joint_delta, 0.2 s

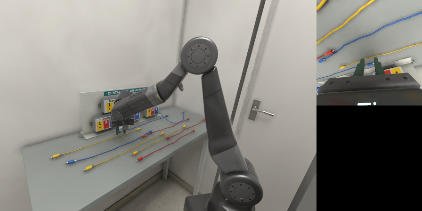R joints -57 33 88 -25 43 61, 466 404 903, 41 9 -91, -21 98 0, 27. Torso joints 345. Base. Camera -254 387 1298, 92 -23 -31, -22 -97 8

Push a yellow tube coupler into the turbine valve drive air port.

R518507488484532575500 B500500500
